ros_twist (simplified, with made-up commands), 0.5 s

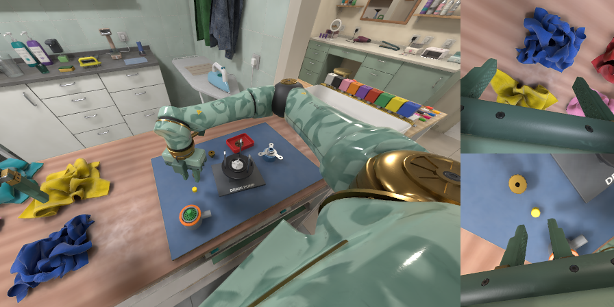R 443 -143 96, 0 -1 -100, -80 -60 1, 31. L 525 222 206, 0 0 -100, 0 100 0, 110. Base. Head -40 46. Camera 132 -51 515, 54 -44 -72, -64 -77 0

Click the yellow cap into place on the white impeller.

right_twist: {linear: {x: 0.002, y: 0.008, z: -0.067}, angular: {x: 0.00, y: 0.00, z: 0.00}}
right_gripper: {position: 0.031}
left_twist: {linear: {x: 0.000, y: 0.000, z: 0.000}, angular: {x: 0.00, y: 0.00, z: 0.00}}
left_gripper: {position: 0.110}
cmd_vel: {linear: {x: 0.000, y: 0.000}, angular: {z: 0.000}}
head: {pan: 0.00, tilt: 0.00}
